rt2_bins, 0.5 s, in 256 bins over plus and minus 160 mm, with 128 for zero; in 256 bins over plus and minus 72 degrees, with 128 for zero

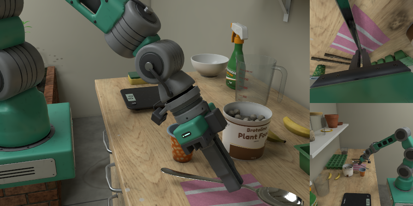R 468 -333 958, 43 -41 -80, 65 76 -4, 9. Camera 201 -785 1334, 23 89 -40, 97 -25 0

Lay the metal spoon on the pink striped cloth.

0 129 127 115 129 127 127 255
